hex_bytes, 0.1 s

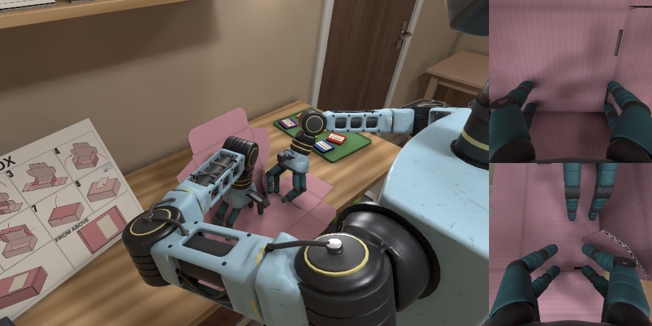R 110 631 672, -35 87 -36, -71 0 70, 33, tips 19 -26 131, 19 24 130, -19 25 131, -19 -25 131. L -6 645 585, 0 100 0, -70 0 -72, 106, tips 19 61 131, 19 -62 131, -19 -61 130, -19 61 131. Base. Camera 659, 0 61 79, 100 -1 0

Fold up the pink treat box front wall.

7A08027BC800800800B0A80080080080080F80580080080080080080080080080080080080010F8008008008008008008007FD80C800800800800800800
